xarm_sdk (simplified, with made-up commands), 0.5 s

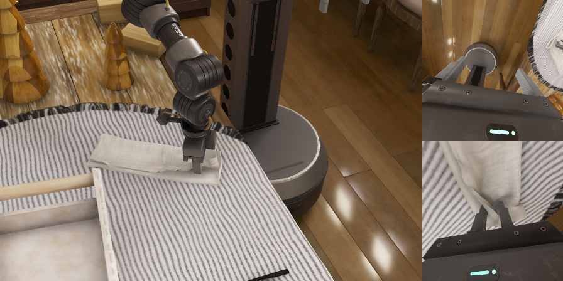R 527 -496 24, -7 10 -99, -84 53 11, 26. L 449 -90 352, 0 0 -100, 0 -100 0, 110. Camera 1446 -900 1037, -66 31 -68, 40 92 3
right.set_servo_cartesian([526.7, -496.4, 24.3, 173.7, 2.7, -122.6])
right.set_gripper_position(200)
left.set_servo_cartesian([448.5, -89.5, 351.5, -180.0, 0.1, 0.1])
left.set_gripper_position(850)

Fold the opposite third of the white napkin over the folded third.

right.set_servo_cartesian([527.8, -496.4, 25.1, 176.2, 2.5, -122.5])
left.set_servo_cartesian([448.1, -89.6, 351.7, -180.0, 0.1, 0.1])
